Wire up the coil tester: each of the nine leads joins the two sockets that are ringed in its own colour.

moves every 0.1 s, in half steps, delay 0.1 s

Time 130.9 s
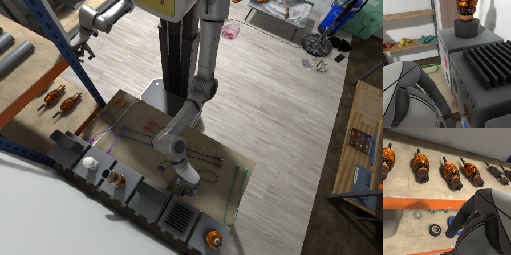C567 R372719438509598481410500456014t516530622i518572624m507547580r489544571e435680533 L507712265479588457410500544000t518460622i519438623m507452568r489453560e528683378

Lt502489496i502510495
Lt502487495i502512494
Lt502483493i503516492
L499498498t503476488i505522486
L498498494t504473486i506525484
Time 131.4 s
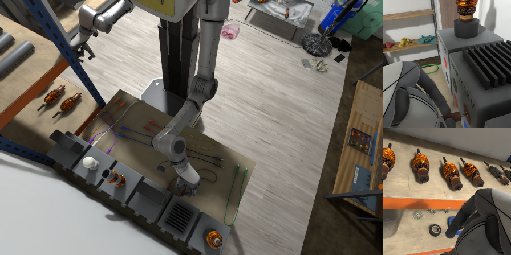C567 R372719438509598481410500456014t516530622i518572624m507547580r489544571e435680533 L507712265479588457410500544000t518460622i519438623m507452568r489453560e528683378

L495498491t504471485i506525483
L494498489t504471485
L494498489t504471485
L493496487t504471485
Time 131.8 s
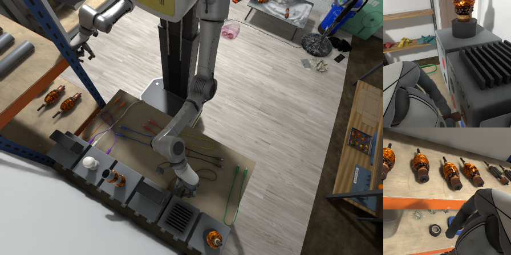C567 R372719438509598481410500456014t516530622i518572624m507547580r489544571e435680533 L506712264479588457410500544000t518460622i519439623m507452568r489453560e527683377

L492496484t504471485
L489498481t504471485
L492498484t504471485
Lt504471485
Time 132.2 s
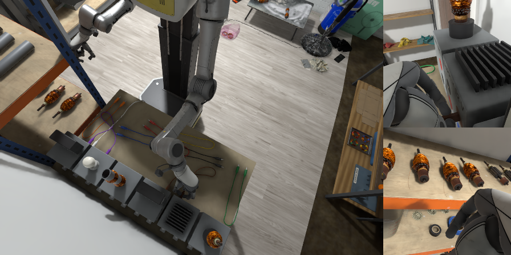C567 R372719438509598481410500456014t516530622i518572624m507547580r489544571e435680533 L506712262479588457410500544000t518460622i519439622m507452568r489453560e526682376

Lt504471485
Lt504471485
Lt503476489i505521487
L495498493t501491497i502509496
L499498498t500501500i500500501
L500498500i500499500
L498500501t500501500
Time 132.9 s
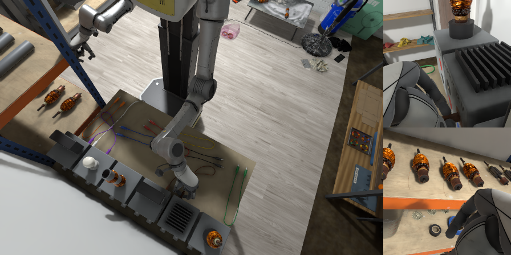C567 R372719438509598481410500456014t516530622i518572624m507547580r489544571e435680533 L506712262479588457410500544000t518462622i519439623m507452568r489453560e526682376

L499500503i500499499
Lt500502500i500498500
L501498504t499507500i499493500m500501503r500501503
L501496504t499508500i499491500m500501506r500502506
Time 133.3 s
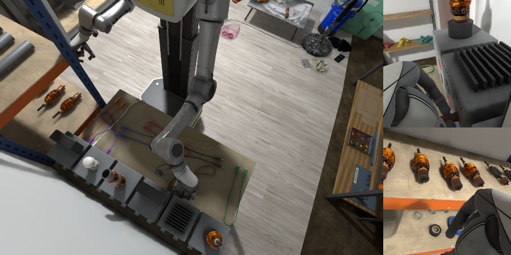C567 R372719438509598481410500456014t516530622i518572624m507547580r489544571e435680533 L505712262479588457410500544003t517463622i519436623m507452568r489453560e526682376

L505484509t499505500i499493500m500500506r500503507
L508470516i500497501m500500507r500502507
L514452527i500500501m500500506
L518442538m499501505r500500503
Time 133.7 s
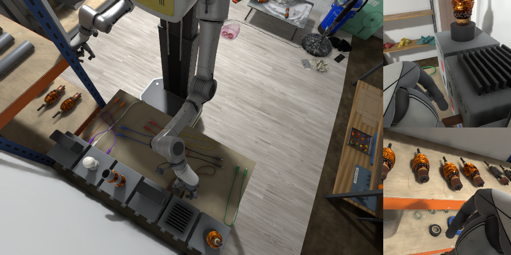C567 R372719438509598481410500456014t516530622i518572624m507547580r489544571e435680533 L506710264479588457410500544013t516470622i518428623m507452575r489457568e527683377

L512444553500506500500e527512529
L502456565497514499500r500500501
L488470568497520499500m500500501
L478484565498524501500
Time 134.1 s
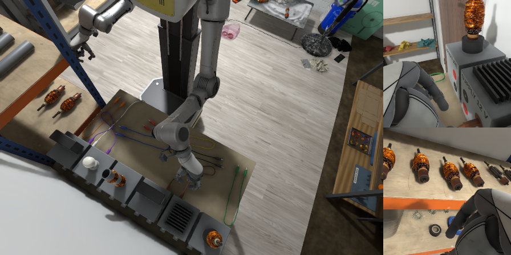C567 R372719438509598481410500456014t516530622i518572624m507547580r489544571e436680533 L508699273477587457412501548012t516470622i518428624m506453579r489457571e532685383

L473494554499524503500
L474498545499522503500
L467498550496526501500e529510541
L456500560496534501500
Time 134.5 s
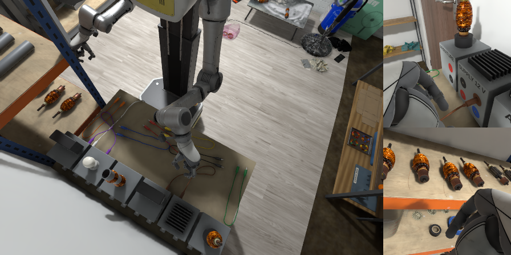C567 R372719438509598481410500456014t516530622i518572624m507547580r489544571e435680533 L503697285470586460421501561012t516470622i518428624m506454580r489457571e536689393

L441500572495544504500
L424500580496552506500e541506551
L412500582496558506500e546500541
L407500580496560506500e545496526
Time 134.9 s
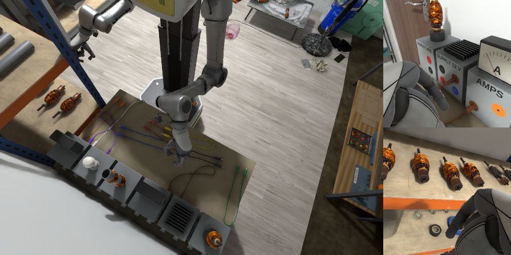C567 R372719438509598481410500456014t516530622i518572624m507547580r489544571e435680533 L491697299458585467442502581012t516470622i518428624m506454580r489457571e544691403

L406502576496560508500e544494516
L406508576497562510500e542490506
L407522578497560510500e541488502
L409534579497560510500
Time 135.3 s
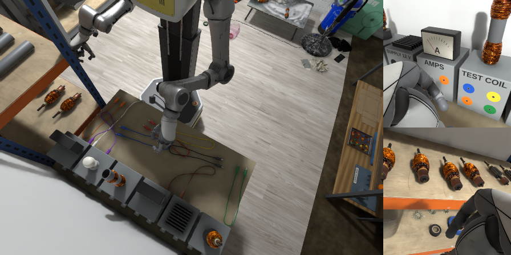C567 R372719438509598481410500456014t516530622i518572624m507547580r489544571e435680533 L471698315445582486480503598012t516470622i518428624m506454580r489457571e552690407

L417550576496556508500
L425560571496550508500
L440564557496538508500
L453560542498526507500
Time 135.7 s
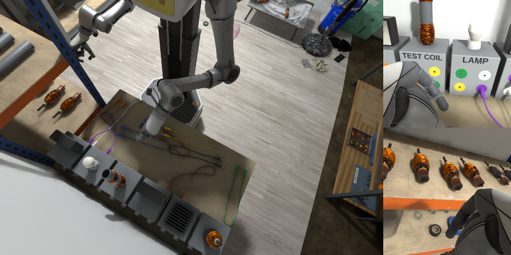C567 R372719438509598481410500456014t516530622i518572624m507547580r489544571e435680533 L454707332439579506518506598012t516470622i518428624m506454580r489457571e557688406

L469550526499514504500
L481536513501508502500
L492520507
L499508503
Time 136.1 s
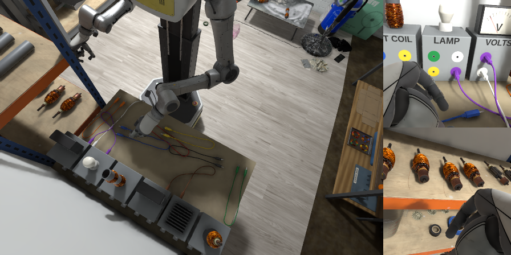C567 R372719438509598481410500456014t516530622i518572624m507547580r489544571e435680533 L446718338438578513530507595012t516470622i518428624m506454580r489457571e556688407

hold
hold
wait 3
L502498499
hold
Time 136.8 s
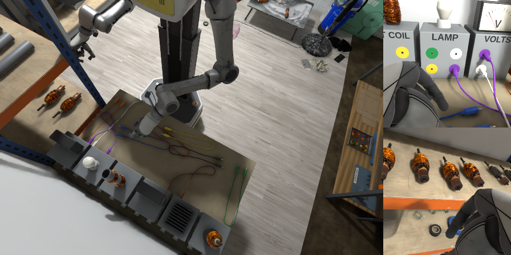C567 R372719438509598481410500456014t516530622i518572624m507547580r489544571e435680533 L446719338438578514531507595012t516470622i518428624m506454580r489457571e556688407

hold
hold
L487498507502500499500t500498500i500503500
L471496514504500499500t500500501i500501500
L452494521506500498500t500493498i501508497m500499499r500500499
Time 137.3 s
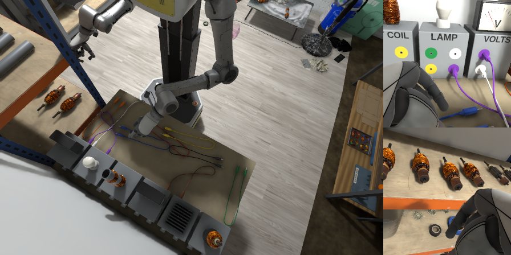C567 R372719438509598481410500456014t516530622i518572624m507547580r489544571e435680533 L444719339439577515531506595011t516469622i518429624m506454580r489457571e555688407

L442494523508500497500t500499500i500501500m500499500r500500501e451512492
L448506521508500497500i500501500e455510493
L463518515506500498500t500491498i501508497m500500499r500500499
L482526509t500500501i500501501m500500501r500500499
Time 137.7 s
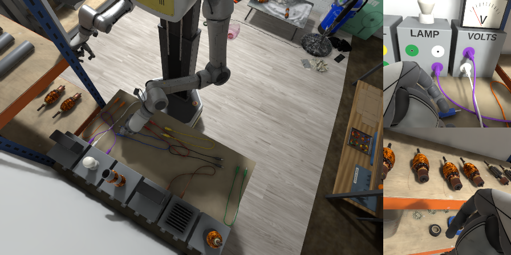C567 R371719438509598481410500456014t516530622i518572624m507547580r489544571e435680533 L434720343440578519531501595008t517467622i518432623m507453580r489457572e546691406

L495528504t500496499i500503499m500501500
L501528502t499504501i499496502m500500501r500500501
L501528502
L501528502
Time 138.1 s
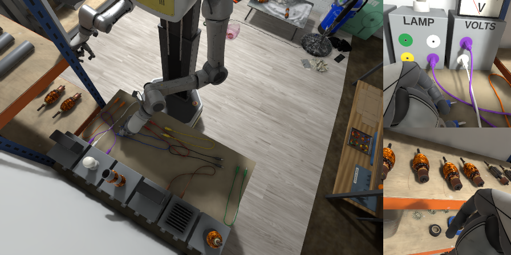C567 R372719438509598481410500456014t516530622i518572624m507547580r489544571e435680533 L432726343440578519531500595004t517464621i519434623m507453580r489457571e543692407

L501524502t500501501
L503514501
hold
hold
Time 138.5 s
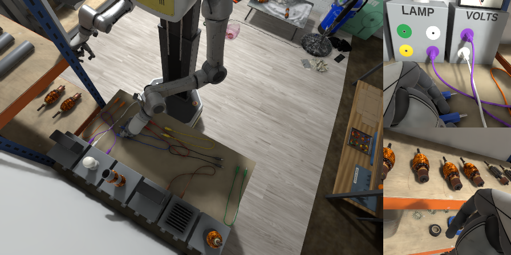C567 R371719438509598481410500456014t516530622i518572624m507547580r489544571e435680533 L432730343440578519531500595006t517466622i518433623m507453580r489457571e543692408

hold
hold
Lt500497500i500503500
Lt501495500i501504500
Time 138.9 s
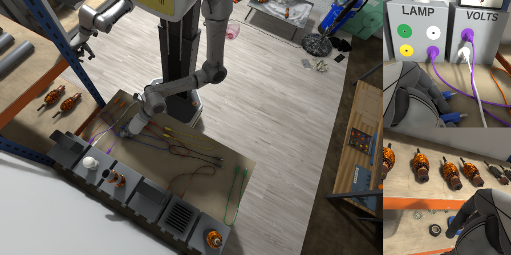C567 R371719438509598481410500456014t516530622i518572624m507547580r489544571e435680533 L432730343440578519531500595006t517465622i518433623m507453580r489457571e543692408

Li501505500
Lt501496500i501505500
Lt500497499i500504498
Lt501489496i502511494m500500497r500500497
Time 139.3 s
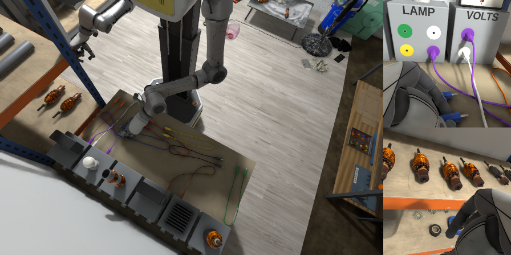C567 R372719438509598481410500456014t516530622i518572624m507547580r489544571e435680533 L432730343440578519531500595001t518462622i519437624m507453580r489457571e543692408

Lt502481492i503518489
Lt502479491i504519489m500500496r500500497
Lt501484494i501515493m500500497r500500497
Lt501489496i499509496m500500497r500500497
